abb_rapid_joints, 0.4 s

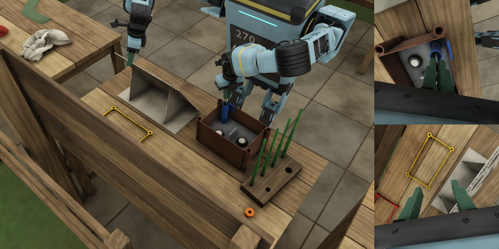R joints 124 56 -105 105 -96 91 -87, 495 -350 394, 21 -23 -95, -71 -70 1, 53. L joints 119 4 -121 122 90 -54 -9, 269 -4 223, -3 -4 -100, -85 52 0, 4. Torso joints 496. Base. Camera 1146 498 1195, -50 -42 -76, -64 77 0
T_ROB_R: MoveAbsJ [123.8,55.7,-104.7,105.0,-96.0,91.4,-87.1], vmax, fine, tool0;
T_ROB_R: g_MoveTo 52.6;
T_ROB_L: MoveAbsJ [119.5,4.3,-120.5,121.8,90.4,-54.2,-8.8], vmax, fine, tool0;
T_ROB_L: g_MoveTo 4.3;
Set_torso [496.0];
Set_base [0.0,0.0,0.0];

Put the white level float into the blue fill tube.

T_ROB_L: MoveAbsJ [117.1,3.1,-122.8,120.6,87.1,-52.7,-7.5], vmax, fine, tool0;
T_ROB_L: g_MoveTo 0.1;
Set_base [0.0,-0.2,0.0];
